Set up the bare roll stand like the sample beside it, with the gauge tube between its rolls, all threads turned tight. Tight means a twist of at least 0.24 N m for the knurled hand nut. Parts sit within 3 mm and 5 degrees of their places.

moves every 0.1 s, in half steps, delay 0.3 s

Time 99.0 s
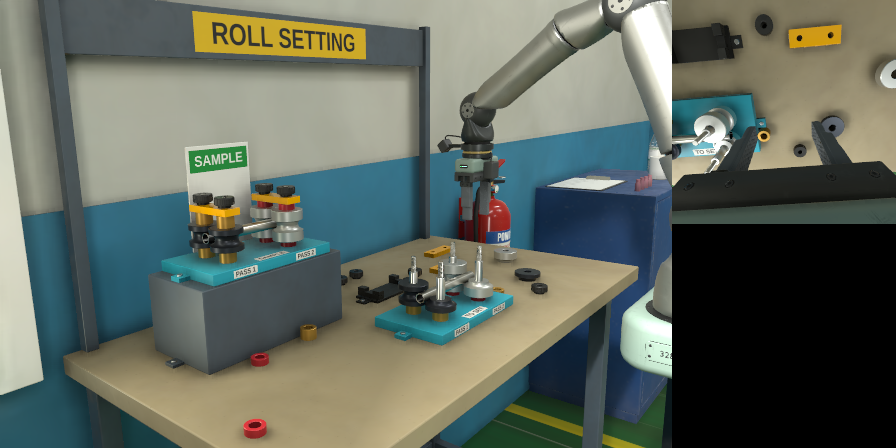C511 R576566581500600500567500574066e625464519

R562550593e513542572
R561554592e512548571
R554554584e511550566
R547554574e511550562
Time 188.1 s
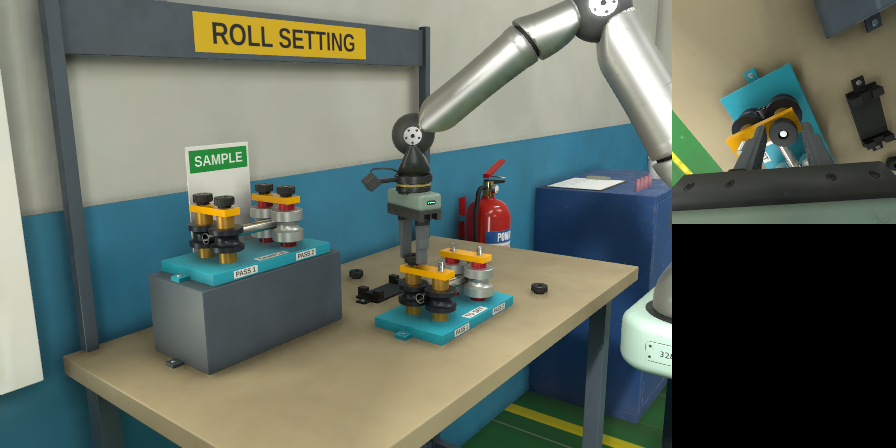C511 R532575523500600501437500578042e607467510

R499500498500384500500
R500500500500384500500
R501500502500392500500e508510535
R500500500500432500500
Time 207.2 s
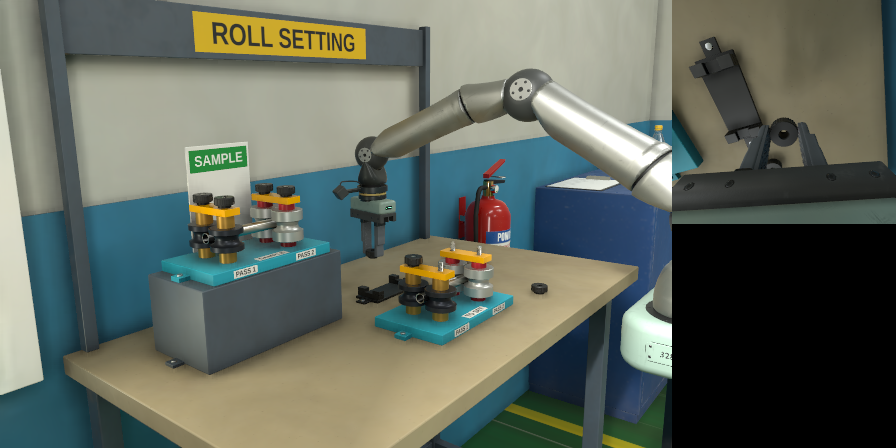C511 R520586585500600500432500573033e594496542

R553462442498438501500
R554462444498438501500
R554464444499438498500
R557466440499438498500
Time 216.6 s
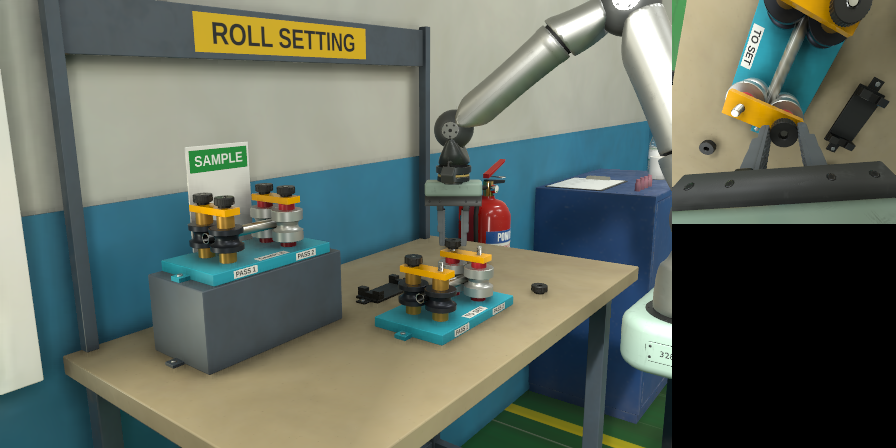C511 R556574549500600500410500543032e623464517

R497500499501618502500
R497500499501616502500
R497500499501618502500
R497500499501618502500
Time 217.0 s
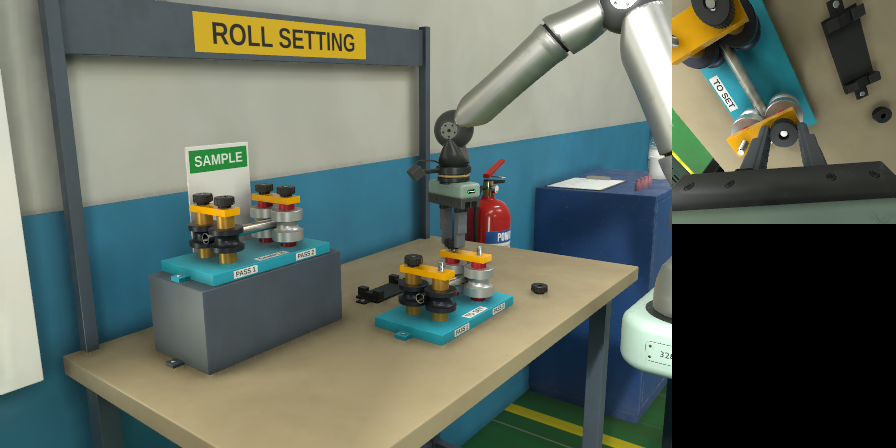C511 R556574549500600500476500597032e620463513

R497500499501616502500e494498490
R498500501501616502500
R498500501501618502500
R498500501501618502500
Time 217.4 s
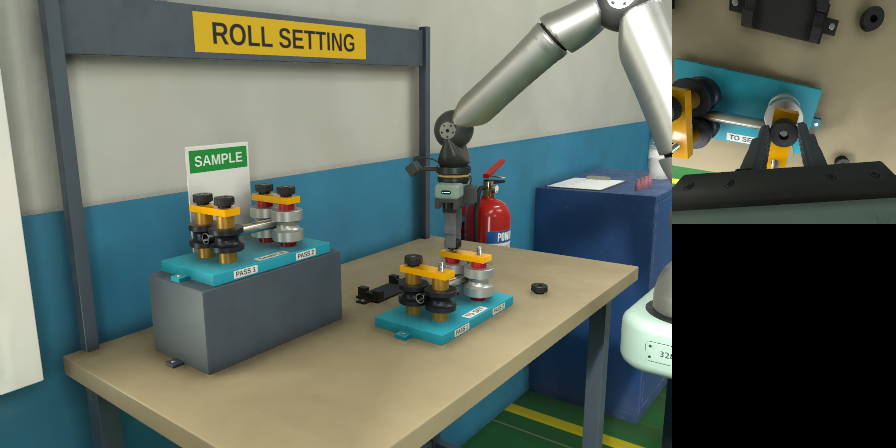C511 R556574549500600500561500579032e618463510

R498500501501616502500
R498500501500616500500
R498500501500616500500e495500492
R498500501501618502500
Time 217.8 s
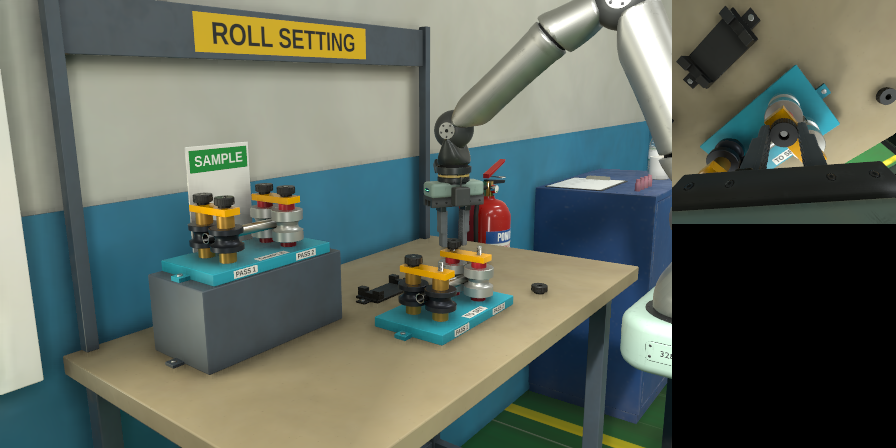C511 R556574548500600500600500501032e616463507

R498500501501618502500
R498500501500618500500
R498500501500608500510
R500500500500566500500
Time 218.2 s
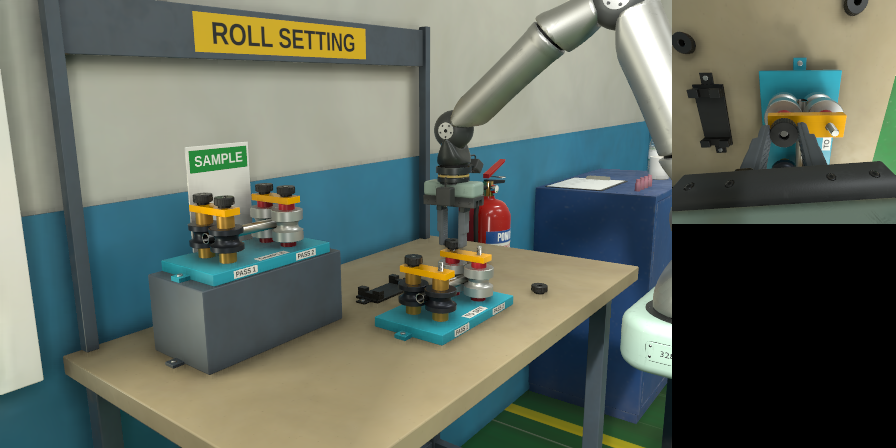C511 R556574549500600500572500430032e615463505

R500500500500524500500
hold
R500500500500490500500
R500500500500448500500
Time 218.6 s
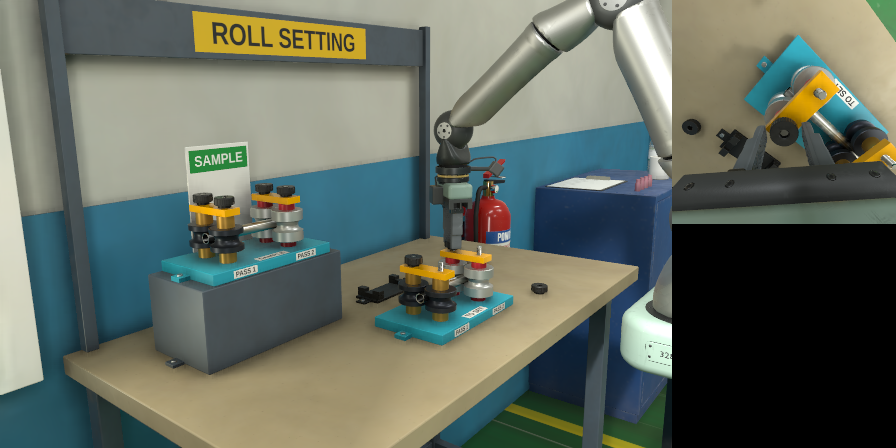C511 R556574549500600500505500400042e612463502

R500500500500406500500e514498515
R500500500500388500500
R501500502500384500500
R499500498500382500500
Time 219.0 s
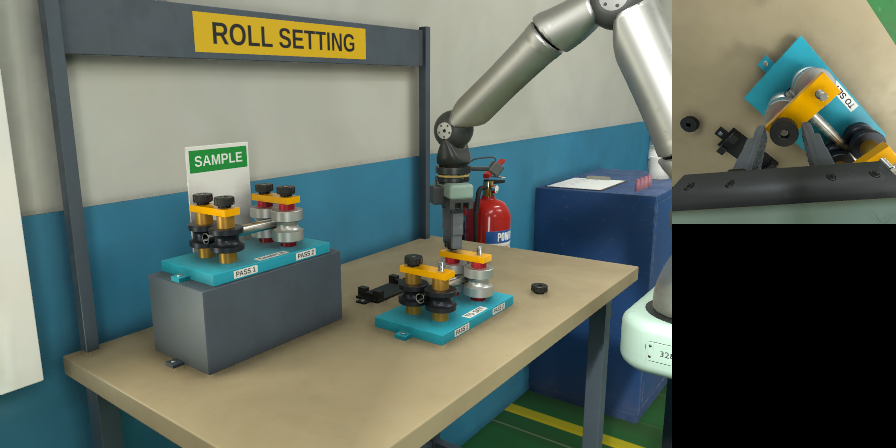C511 R556574549500600500521500402042e613463502

R500500500500382500500
R502500499500384500500
R500500500500384500500e514500517
R500500500500384500500
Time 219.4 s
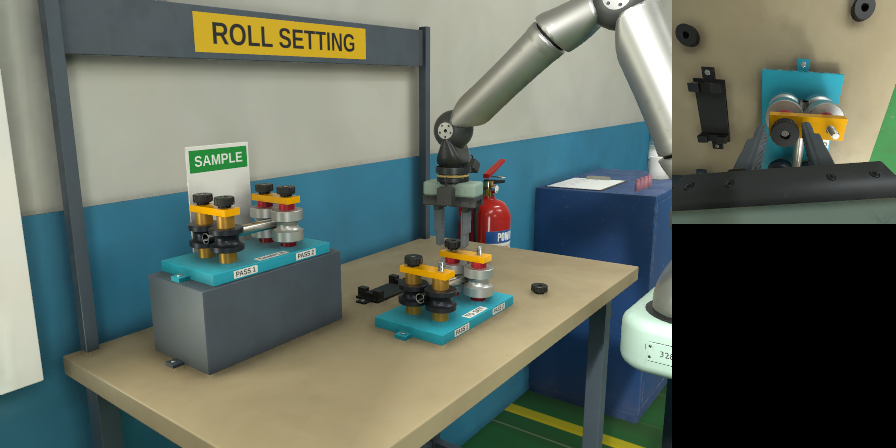C511 R555574549500600500594500465042e616463506

R501500502500384500500
R500500500502384499500
R500500500502384499500
R500500500500382500500e512502519
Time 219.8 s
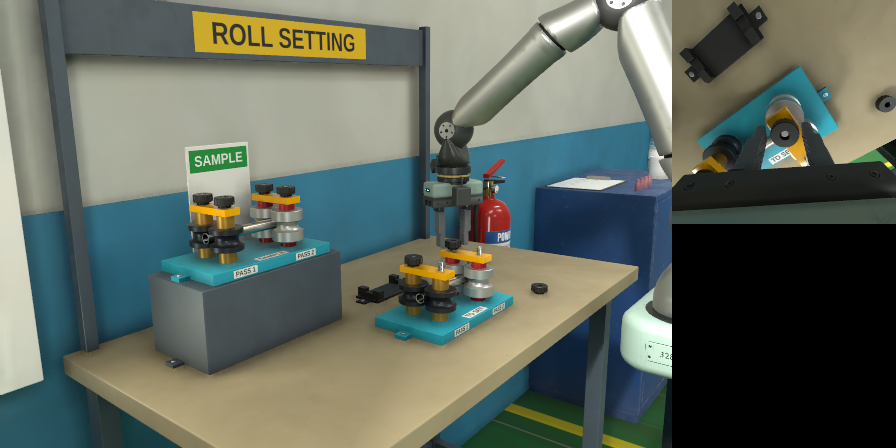C511 R556574549500600500586500551042e618463509

R500500500500382500500
R500500500500384500500
R499500498500384500500
R500500500500384500500
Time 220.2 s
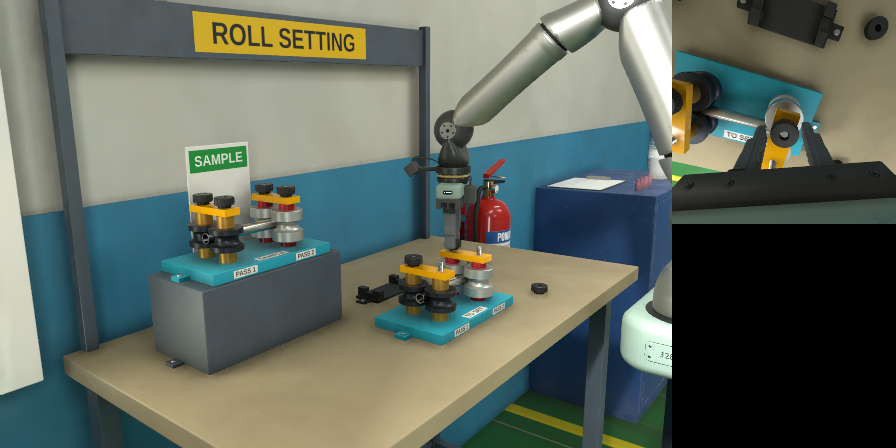C511 R556574549500600500514500599042e620463513

R500500500500382500500e514504522
R500500500502382499500
R501500502502384499500
R500500500500384500500
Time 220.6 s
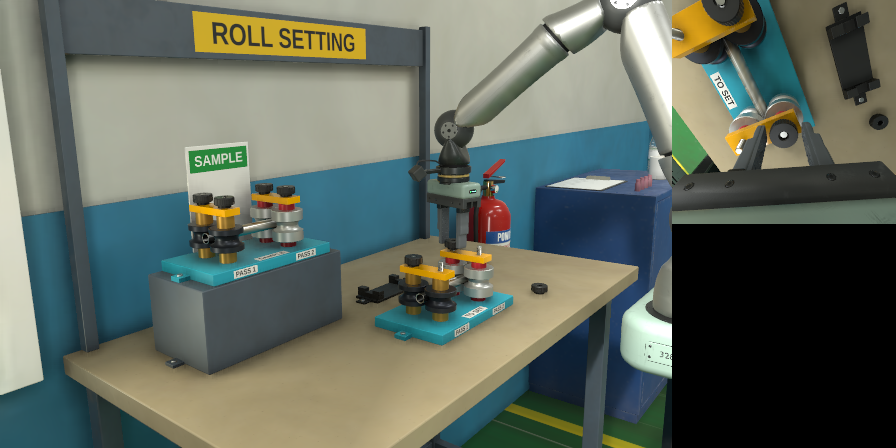C511 R556574548500600500431500573042e623464516

R500500500500392500500e513506525
R500500500500432500500
hold
hold
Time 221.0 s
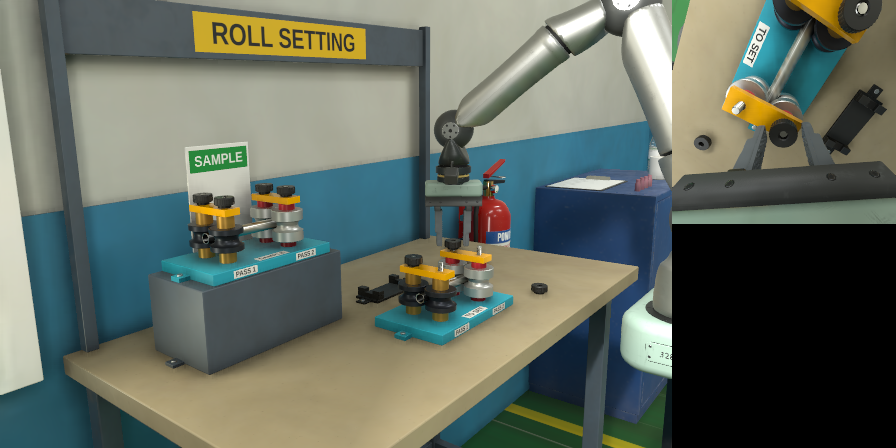C511 R556574549500600500400500493042e625465521

hold
R500500500500504500460
R500500500500514500460
R499500498500554500468
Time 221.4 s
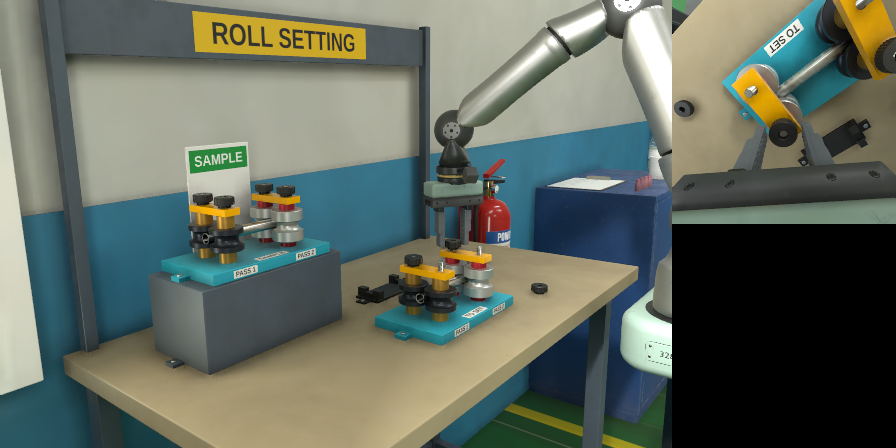C511 R556574549500600500404500473042e626465522

R499502498500594500500
R499502498500612500500
R497502499500616500500
R497502499500618500500
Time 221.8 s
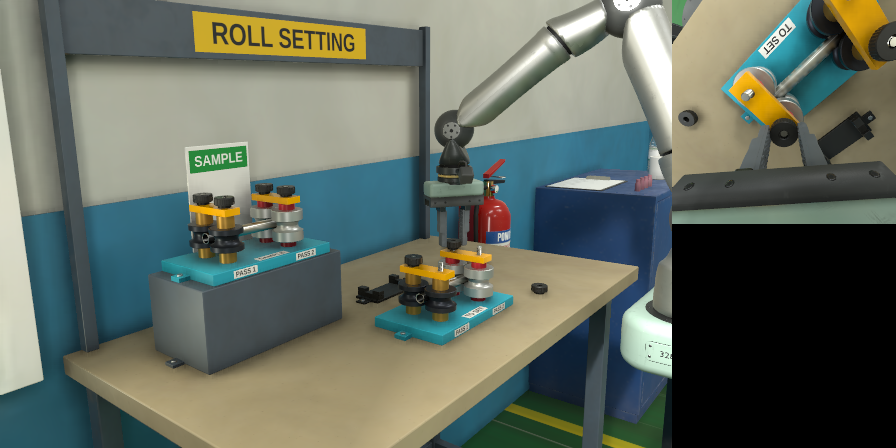C511 R556574549500600500400500502032e624464519

R497502499499618503500e491498487
R497502499501618502500
R497500499500616500500
R497500499501616502500
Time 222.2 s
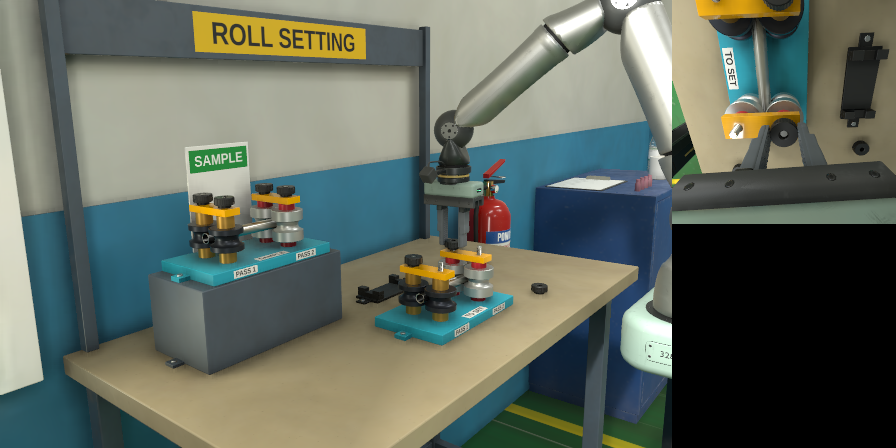C511 R556574549500600500439500579032e622463515

R497500499501618502500
R497500499501618502500e494500490
R497500499501618502500
R498500501501618502500
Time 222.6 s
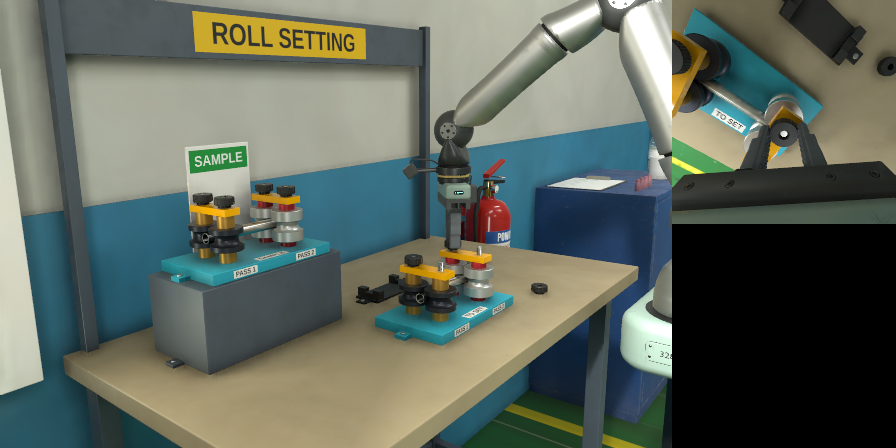C511 R556574549500600500523500597032e619463511

R498500501501616502500
R498500501501616502500
R498500501501616502500
R498500501501618502500
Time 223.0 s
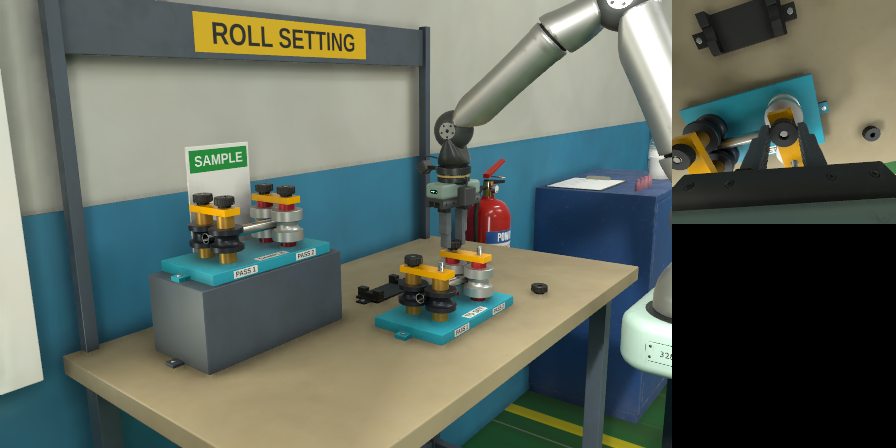C511 R556574549500600500591500542032e617463508

R498500501501618502500e492500491
R498500501501616502500
R498500501501616502500
R498500501501618502500
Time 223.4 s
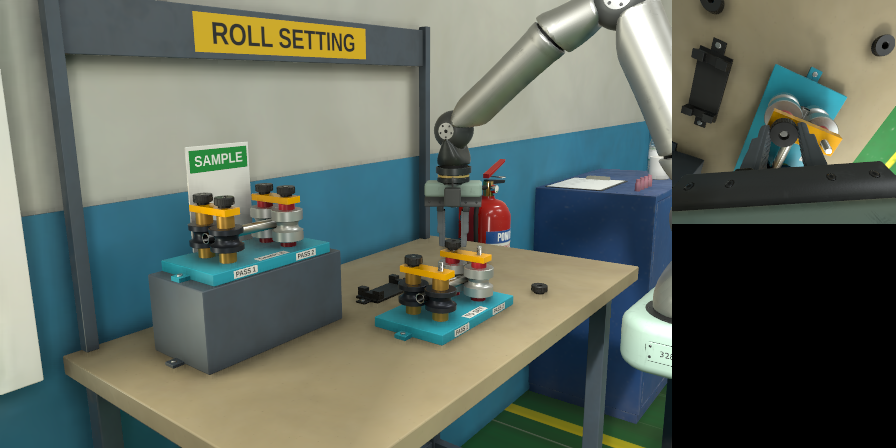C511 R556574549500600500589500455032e615463505

R498500501501610502510
R498500501501566502500
R500500500501522502500
hold
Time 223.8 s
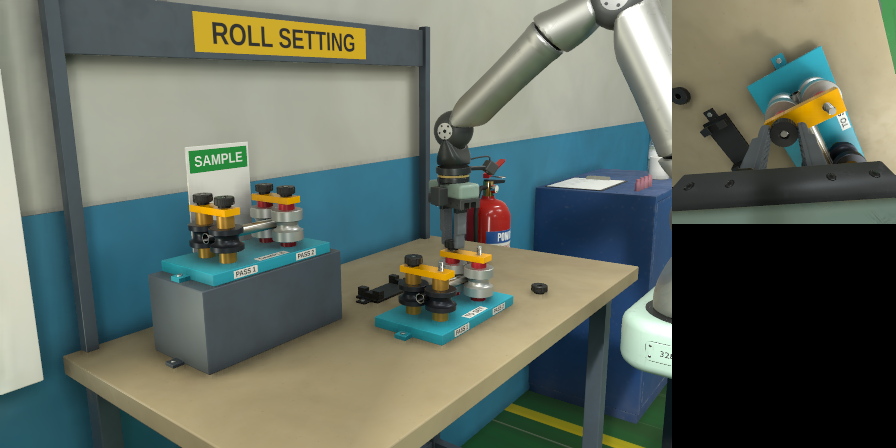C511 R556575549500600500521500402032e612463502

R500500500500492500500
R500500500500450500500e508500512
R500502500500404500500
R500500500500386500500
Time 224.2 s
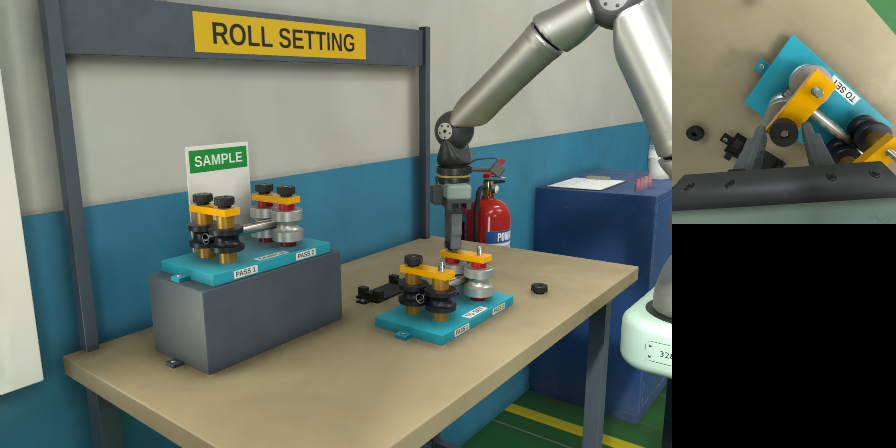C511 R556574549500600500503500400042e612463502

R499500498502384499500
R500500500500384500500
R500500500500382500500e512500519
R500500500500384500500
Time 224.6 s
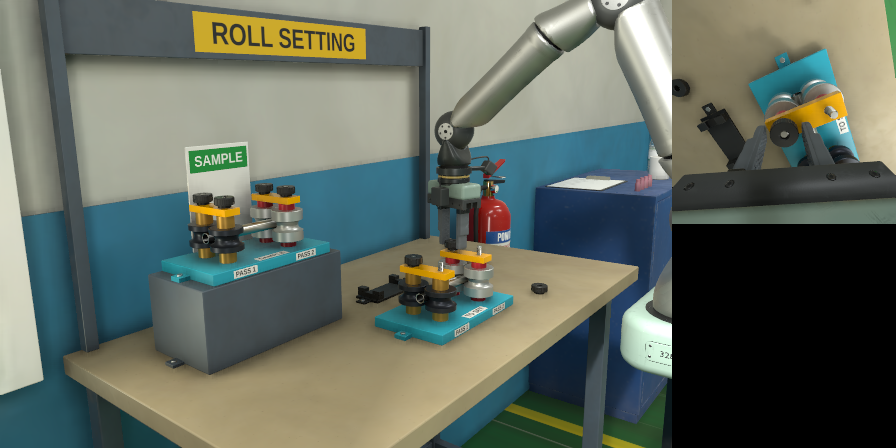C511 R556575549500600500558500419042e614463504

R501500502500384500500
R500500500500382500500
R500500500502382499500
R500500500502384499500
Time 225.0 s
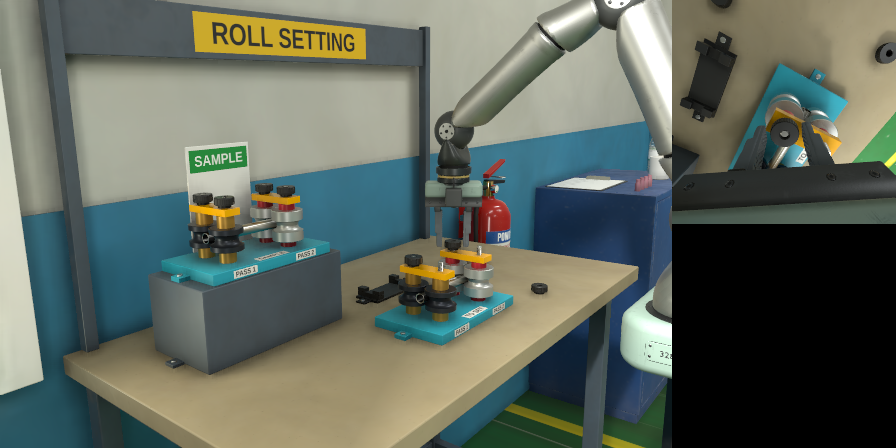C511 R556575548499600500600501506042e617463508

R500500500499384498500e512502519
R500500500499384498500
R500500500500384500500
R499500498500382500500
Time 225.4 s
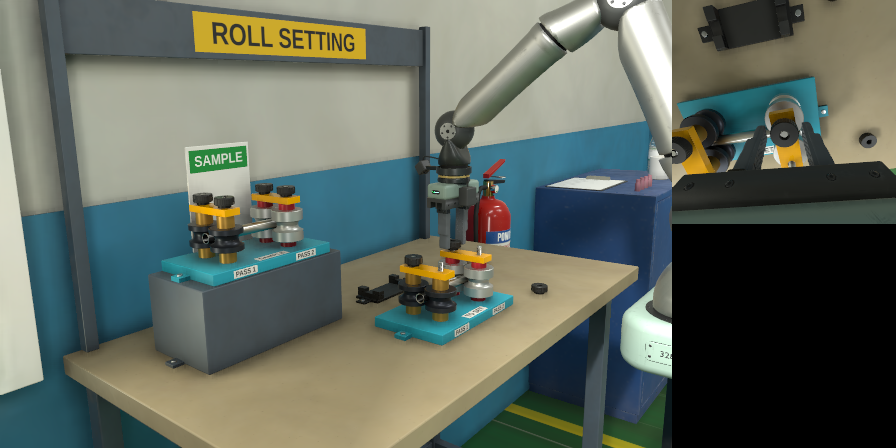C511 R556575548500600500558500582042e619463511

R500500500500384500500e513502520
R501500502500384500500
R501500502500384500500
R499500498500382500500
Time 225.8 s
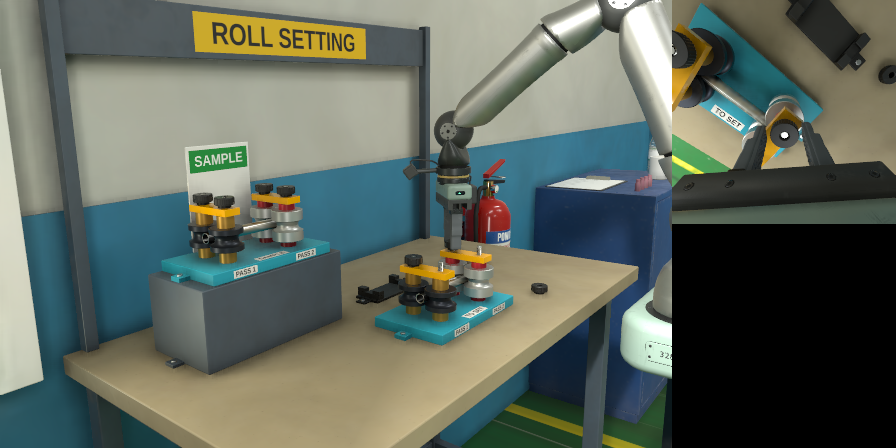C511 R555575548500600500472500596042e621463515

R500500500500382500500
R500500500500384500500e517506523
R500500500500392500500
R500500500500434500500
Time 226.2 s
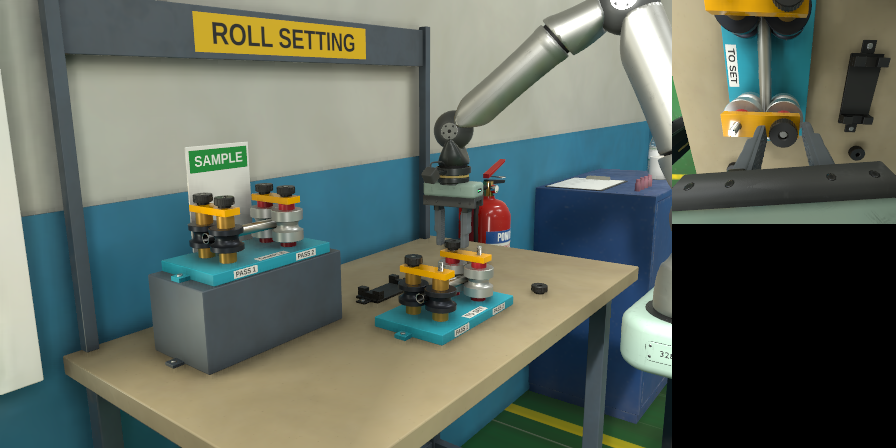C511 R556575548500600500407500538042e623464518

R500500500501478502500
hold
R500500500500500500500
R500500500500500500460
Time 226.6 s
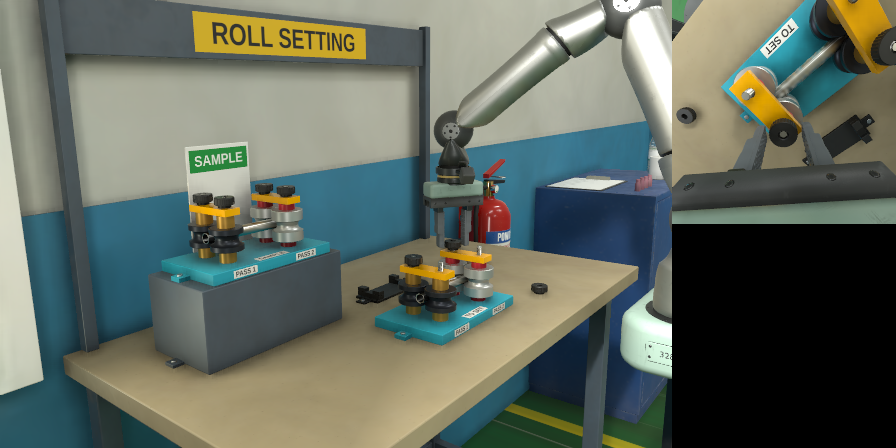C511 R555575548500600500403500476042e626465521

R500500500500504500460
R497500499500514500467
R498500501500554500500
R498500501500596500500
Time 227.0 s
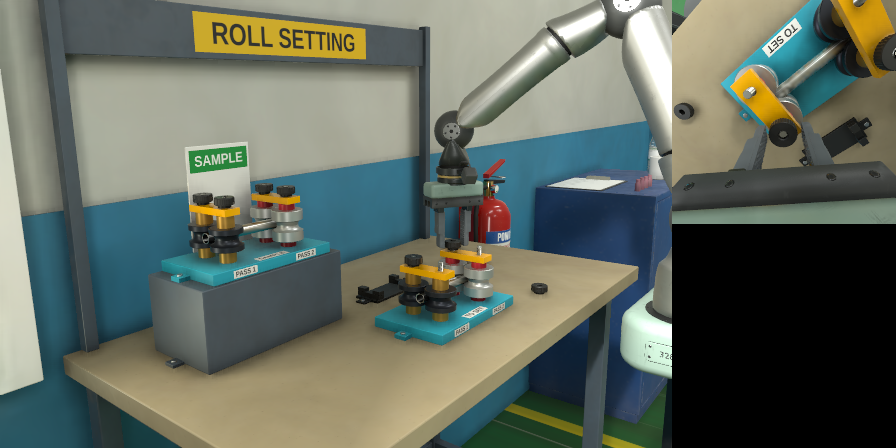C511 R556575549500600500403500476033e626465521

R497500499500614500500
R497500499500616500500e490496485
R497500499500616500500
R498500501500618500500
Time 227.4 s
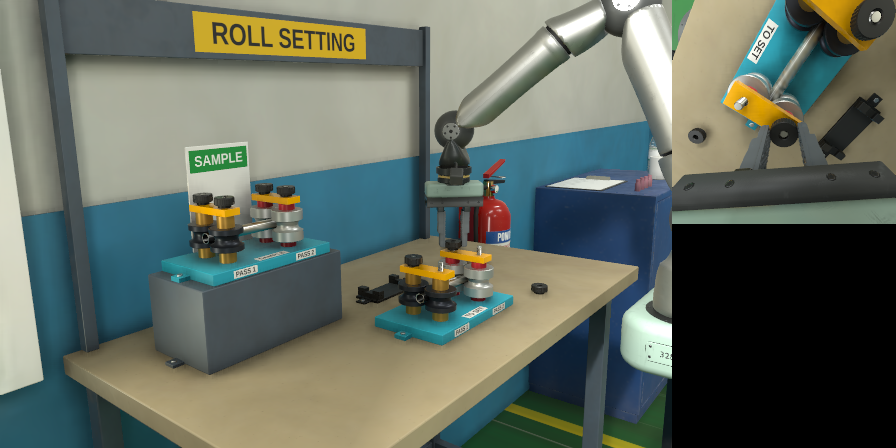C511 R556575549500600500403500526033e623464518

R497500499501618502500
R497500499501618502500
R497500499498616501500
R497500499499616503500
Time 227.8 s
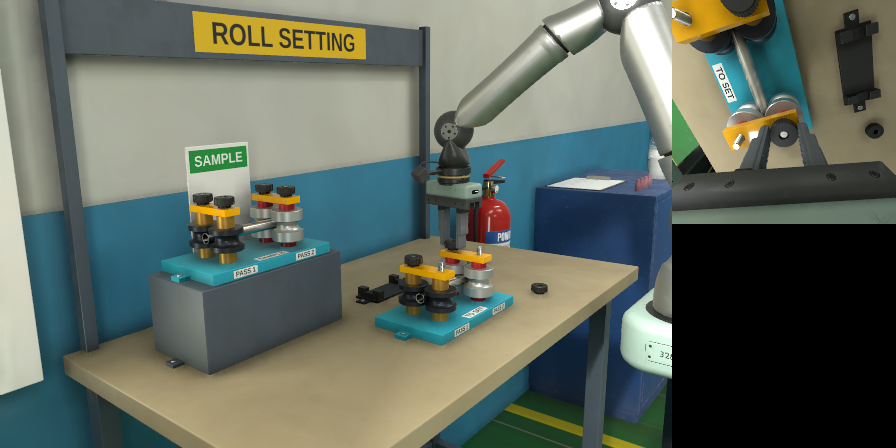C511 R556575549500600500459500591033e621463514

R497500499501616502500e494498490
R497500499500618500500
R498500501500618500500
R498500501501616502500
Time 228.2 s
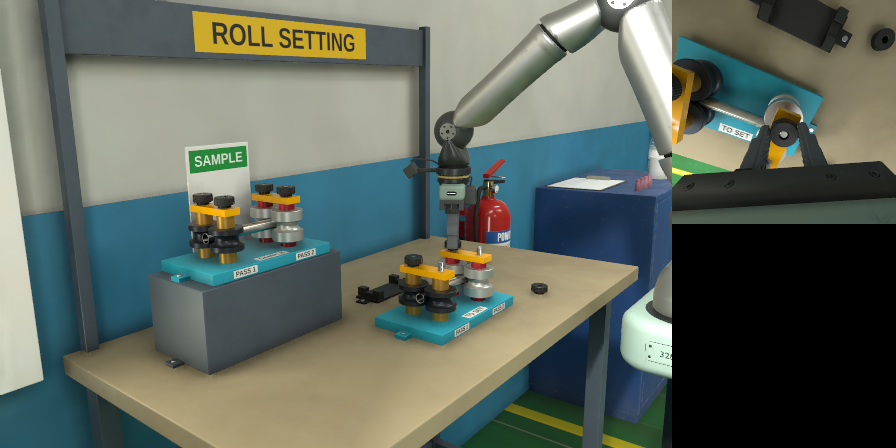C511 R556575549500600500545500589033e619463511

R497500499501616502500
R497500499500618500500
R497500499500618500500e494500490
R498500501501616502500
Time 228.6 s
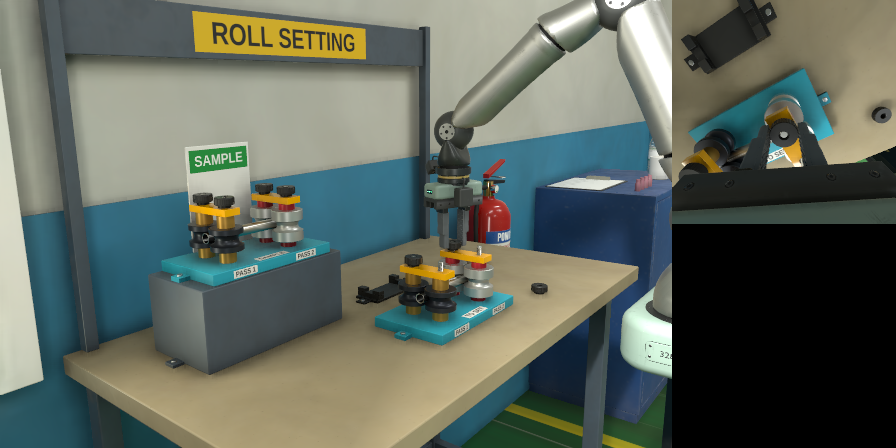C511 R556575549500600500598500521033e616463507

R498500501501616502500
R497500499501616502500
R497500499501616502500
R497500499501608502510
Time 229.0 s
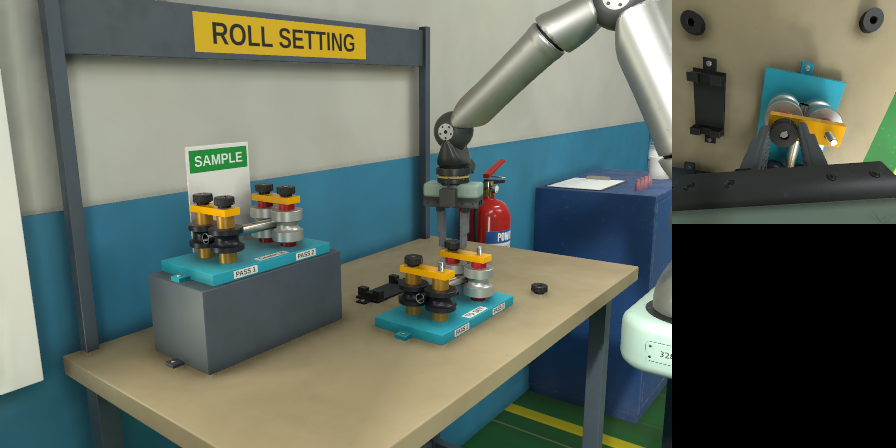C511 R556575549500600500584500445033e615463505

R498500501501568502509
hold
hold
R502500499500492500500
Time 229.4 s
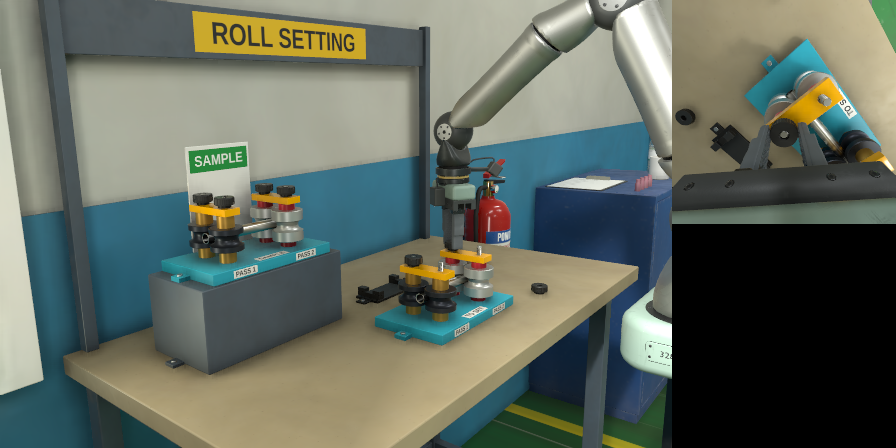C511 R555575548500600500507500400043e612463502

R499500498500450500500e509498511
R500500500500406500500
R501500502500386500500
R500500500500384500500
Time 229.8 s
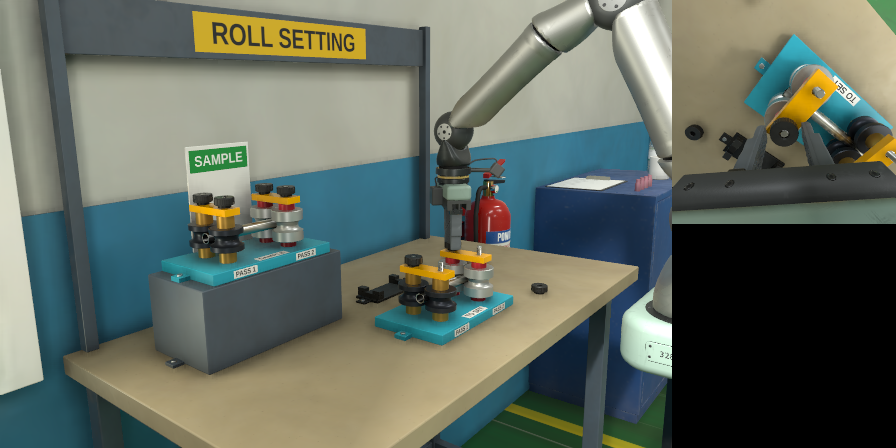C511 R556575548500600500510500401042e613463502

R500500500500384500500
R500500500500382500500
R500500500500384500500e514500517
R500500500500384500500
